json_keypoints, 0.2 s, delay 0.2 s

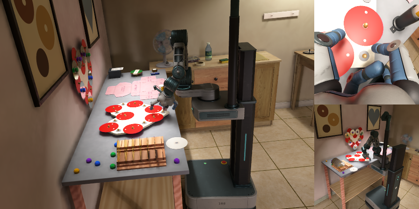R 367 90 54, 29 -52 -81, -95 -26 -17, 130, tips 0 -75 158, 29 0 158, 0 74 157, 24 0 98. Base. Camera 240 1659 793, 9 -91 -41, -99 -6 -9
{"arm": {"points": [332.9, 151.5, 150.4, 438.6, 109.4, 66.2, 296.3, 69.8, 40.8], "thumb": [0.0, -74.6, 157.6], "index": [28.6, 0.0, 157.6], "middle": [0.0, 74.3, 157.4], "ring": [23.9, 0.0, 98.3]}, "base": [0.0, 0.0, 0.000]}

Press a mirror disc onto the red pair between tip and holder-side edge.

{"arm": {"points": [335.4, 159.0, 184.4, 440.2, 111.2, 102.0, 295.2, 87.0, 69.2], "thumb": [0.0, -74.9, 157.6], "index": [28.4, 0.0, 157.5], "middle": [0.0, 74.8, 157.3], "ring": [23.8, 0.0, 98.6]}}
